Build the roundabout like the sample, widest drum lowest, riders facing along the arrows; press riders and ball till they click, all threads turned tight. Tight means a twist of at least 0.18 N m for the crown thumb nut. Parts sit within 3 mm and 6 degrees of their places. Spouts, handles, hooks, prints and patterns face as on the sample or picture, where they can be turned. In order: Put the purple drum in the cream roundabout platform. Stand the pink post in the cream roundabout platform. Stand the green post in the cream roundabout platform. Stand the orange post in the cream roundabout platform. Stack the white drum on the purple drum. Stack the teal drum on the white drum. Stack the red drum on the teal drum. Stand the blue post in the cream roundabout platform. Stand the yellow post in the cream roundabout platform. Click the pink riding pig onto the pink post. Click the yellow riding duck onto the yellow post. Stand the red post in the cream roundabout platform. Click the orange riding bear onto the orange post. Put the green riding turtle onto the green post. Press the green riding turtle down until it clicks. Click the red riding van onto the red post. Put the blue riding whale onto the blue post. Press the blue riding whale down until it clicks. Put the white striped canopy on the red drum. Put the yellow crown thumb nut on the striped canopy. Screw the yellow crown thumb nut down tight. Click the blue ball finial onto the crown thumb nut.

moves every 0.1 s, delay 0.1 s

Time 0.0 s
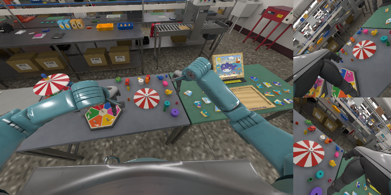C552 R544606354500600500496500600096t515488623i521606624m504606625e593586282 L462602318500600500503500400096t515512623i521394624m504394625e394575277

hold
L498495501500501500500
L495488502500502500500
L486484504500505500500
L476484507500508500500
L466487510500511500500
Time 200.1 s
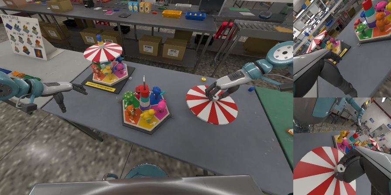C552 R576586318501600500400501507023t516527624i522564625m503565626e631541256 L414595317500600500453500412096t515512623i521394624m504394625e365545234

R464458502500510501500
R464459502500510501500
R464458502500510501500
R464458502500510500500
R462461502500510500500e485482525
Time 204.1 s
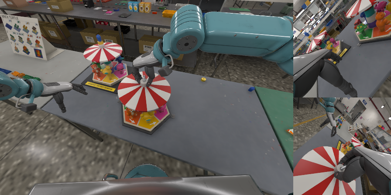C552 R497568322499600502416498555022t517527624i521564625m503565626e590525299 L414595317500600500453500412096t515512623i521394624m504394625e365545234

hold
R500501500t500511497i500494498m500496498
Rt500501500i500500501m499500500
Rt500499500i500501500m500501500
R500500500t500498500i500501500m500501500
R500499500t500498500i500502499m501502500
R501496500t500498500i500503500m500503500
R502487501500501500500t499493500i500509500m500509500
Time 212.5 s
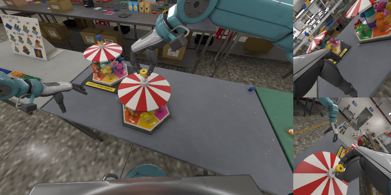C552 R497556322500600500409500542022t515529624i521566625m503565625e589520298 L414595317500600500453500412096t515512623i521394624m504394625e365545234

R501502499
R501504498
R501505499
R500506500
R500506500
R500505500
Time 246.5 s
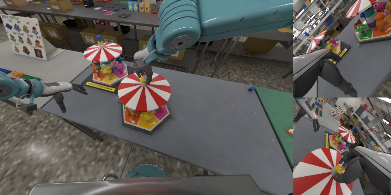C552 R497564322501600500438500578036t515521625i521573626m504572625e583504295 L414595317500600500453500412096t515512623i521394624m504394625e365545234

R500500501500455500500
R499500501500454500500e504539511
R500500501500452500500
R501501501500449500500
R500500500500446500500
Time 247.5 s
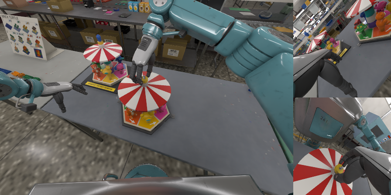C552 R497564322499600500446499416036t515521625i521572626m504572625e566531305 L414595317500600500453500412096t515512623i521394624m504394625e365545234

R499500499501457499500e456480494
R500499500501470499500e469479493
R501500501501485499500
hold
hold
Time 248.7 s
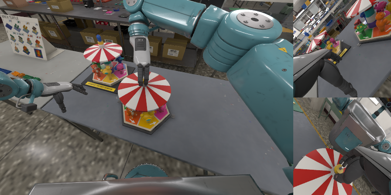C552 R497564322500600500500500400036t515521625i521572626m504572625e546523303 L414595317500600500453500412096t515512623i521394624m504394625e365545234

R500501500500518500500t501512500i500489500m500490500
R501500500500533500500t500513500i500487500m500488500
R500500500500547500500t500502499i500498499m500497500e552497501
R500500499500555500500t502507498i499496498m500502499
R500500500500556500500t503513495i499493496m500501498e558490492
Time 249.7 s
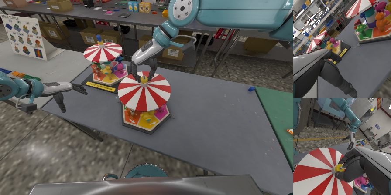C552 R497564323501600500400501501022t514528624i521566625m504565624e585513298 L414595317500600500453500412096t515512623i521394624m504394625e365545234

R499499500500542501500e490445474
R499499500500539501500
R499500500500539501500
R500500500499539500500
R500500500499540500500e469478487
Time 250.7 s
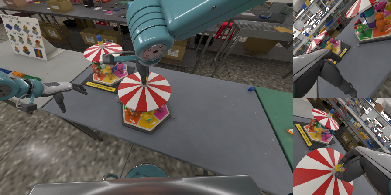C552 R497564322500600500510500599022t515528624i521566625m504564625e564486286 L414595317500600500453500412096t515512623i521394624m504394625e365545234

R500500500500555500500e457514507
R500499500500542500500e472519511
R500500500500527500500e485519511
R501500500500513500500
hold
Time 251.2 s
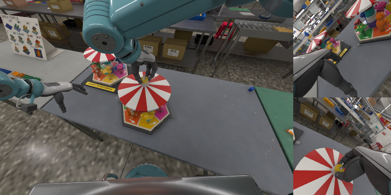C552 R497564322500600500575500566022t514528624i521566626m504565625e546494291 L414595317500600500453500412096t515512623i521394624m504394625e365545234

hold
hold
R500500500500498500500t503513496i499491497m501498499e503503503
R500499500500492500500t501505499i500496499m500499500e509503504
R501500500500474500500t500499500i500501500m500501500e523503506
R500500500500455500500t499499500i500501500
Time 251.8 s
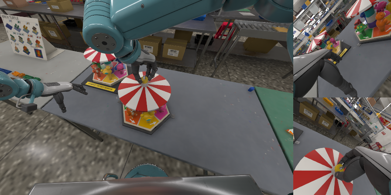C552 R497564322500600500573500569023t515528624i521566626m504565625e548496293 L414595317500600500453500412096t515512623i521394624m504394625e365545234

R500500500499446500500t499499500i500502500m500502500
R500500500499445500500t499498500i500502500m500503500
R500500500500445500500t500495500i500505500m500505500e554512501
R500500500500445500500m500505500
R500500500500446500500i500503500
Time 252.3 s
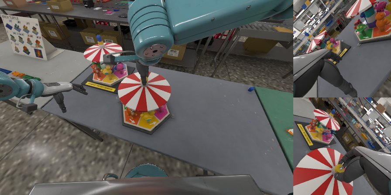C552 R497564323500600500487500599030t514524625i521570626m504568625e572500295 L414595317501600500453500412096t515512623i521394624m504394625e365545234

R501500500500448501500t500499500e538525499
R501500500499452501500
R500500501499454500500
R499500501500454500500e507538510
R500500501500453500500e496544514
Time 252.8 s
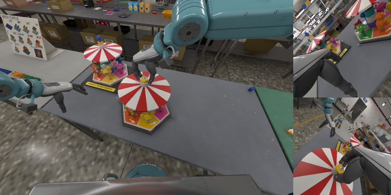C552 R497564322501600500412501548036t515521625i521573626m504572625e589513296 L414595317500600500453500412096t515512623i521394624m504394625e365545234

R501501500500452500500
R500501500500448500500
R499500500500445500500
R499500500500444500500e451508513
R499500500501444500500
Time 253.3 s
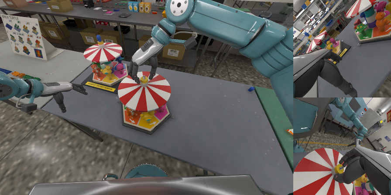C552 R497564323500600499409500459036t515521625i521573626m504572625e579530303 L414595317500600500453500412096t515512623i521394624m504394625e365545234

R500500500501444500500
R500501499501446499500e443487500
R500501499501454499500e452479496
R500499500502465499500e464479494
R500499501501481499500
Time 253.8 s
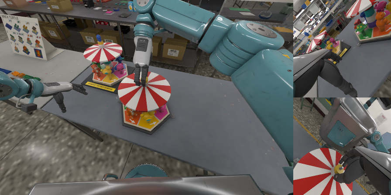C552 R497564322499600499483499401036t515521625i521573626m504572625e552527305 L414595317500600500453500412096t515512623i521394624m504394625e365545234

R500500501501494499500
hold
hold
R500500500500508500500t500504500i500496500m501498501
R500500500500518500500t500510500i500490500m501492501
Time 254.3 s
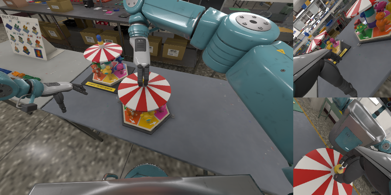C552 R497564322500600500500500400036t515521625i521573626m504572625e546524304 L414595317500600500453500412096t515512623i521394624m504394625e365545234

R501500501500534500500t500513500i500487500m500488500e535498504
R501500500500548500500
R501500500500554500500t502507498i499495498m500501499
R501500500500556500500t505519493i499489495m501499497e559493492
R501500500500556500500t506529488i499483492m501495496
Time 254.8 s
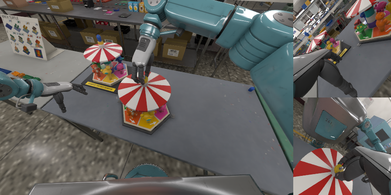C552 R497564322500600501438501422023t512527626i522565627m504564626e567524305 L414595317501600500453500412096t515512623i521394624m504394625e365545234

R500500499500554501500t506527489i499482493e544479484
R499499499500543502500t506528490i498479493m500491497
R499499499500531501500t507528490
R499499499500526501500t508528490e510479489
R500499500500525501500t508522493i499484495m500495498
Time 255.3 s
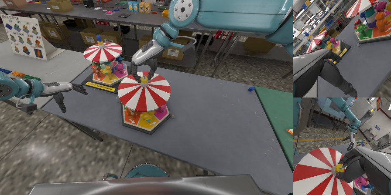C552 R497564323501600500400501495021t511529624i521565625m504564624e586515298 L414595317500600500453500412096t515512623i521394624m504394625e365545234

R500499500500525500500t508524492m500495498
R500499500500524500500t507521494i499485495m500495499e497471487
R499499499500524500500
R499499499500525500500t507522493i499484495
R500499500500525500500t508525491i499482494m501494498
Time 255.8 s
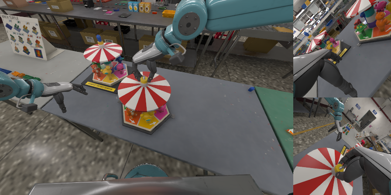C552 R497564322500600500408500540021t512528624i521565626m503564625e587500291 L414595317500600500453500412096t515512623i521394624m504394625e365545234

R500499500500525500500t508528490i499480493m501493497
R500499500500525500500t509529489
R500499500500525500500e482483492
R500499500500526500500t510529489e484491497
R499499500500526500500
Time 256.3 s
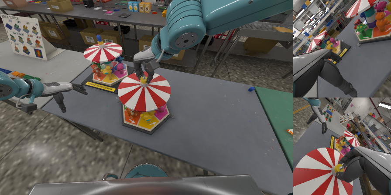C552 R498564322500600500435500576020t512529624i522565626m504563625e578488285 L414595317500600500453500412096t515512623i521394624m504394625e365545234

R499499500500525500500
R499499500500525500500e480493498
R500499500500525500500e484502505
R500499500500524500500t513529489i498480492e488508509
R500499500500519500500e491507508
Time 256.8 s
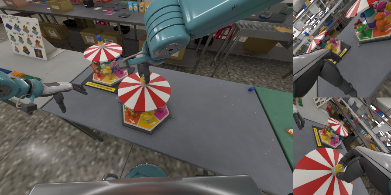C552 R497564322500600500475500597020t510529624i522565626m504564625e569485285 L414595317500600500453500412096t515512623i521394624m504394625e365545234

R500499500500513500500
R500499500500509500500e495504504
R500499500500508500500t514529489
R500499501500509500500
R500499500500509500500
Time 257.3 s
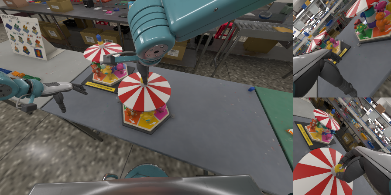C552 R497564322500600500499500600020t511529624i521565625m504563625e565488288 L414595317500600500453500412096t515512623i521394624m504394625e365545234

R500499500500509500500t515530489
R500499501500509500500
R500500500500498500500
hold
hold
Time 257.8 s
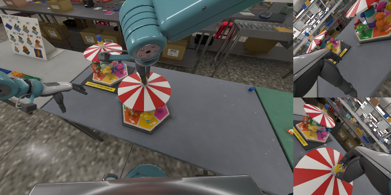C552 R498564322500600500508500600020t511529624i521565625m504563625e563488288 L414595317500600500453500412096t515512623i521394624m504394625e365545234

Rt515530488i499479492m500495498
hold
Rt511520494i498486496m500497499
R499501500t502505499i498497499m500499500
Rt499499500i499501500m500501500
Rt500499500i500501500m500502500
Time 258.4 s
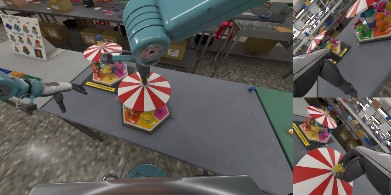C552 R498564322500600500506500600021t511528624i522566626m504563625e563488288 L414595317500600500453500412096t515512623i521394624m504394625e365545234

R500500500t501498500i500502500m500502500
R499498500t502498500i500502500m500503500
R501495500t503493500i499507500m500507500
R508490501500501500500t504488500i499510500m500511501
R518489503500503501500t503492500i500507500
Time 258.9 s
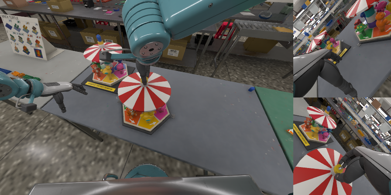C552 R498563322500600500507500600033t512522624i521571626m504569625e564487288 L414595317500600500453500412096t515512623i521394624m504394625e365545234

R531494506500506502500m500506500
R542502509500508502500t501500500e533500493
R549508510500509502500e537503492
R552511510500510502500e540507492
R554513510501510502500
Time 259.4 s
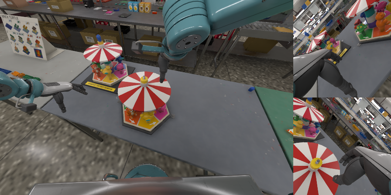C552 R518563326496600500520500598045t515516624i522577626m504577625e579487284 L414595317501600500453500412096t515512623i521394624m504394625e365545234

R554514511501510501500e544521494
R554514511500510501500e545527493
R553514510500510502500e545531490
R553514510501510502500e542531486
R554514510501510501500e540534483
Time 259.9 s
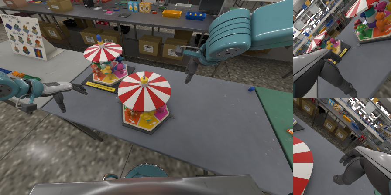C552 R547570332492600502538501593045t515517624i522577626m504577625e603499280 L414595317500600500453500412096t515512623i521394624m504394625e365545234

R553514510501510501500e537536481
R553514511501511502500e533536479
R554513511502511502500e527530477
R554513510502510501500
R553514510502510501500
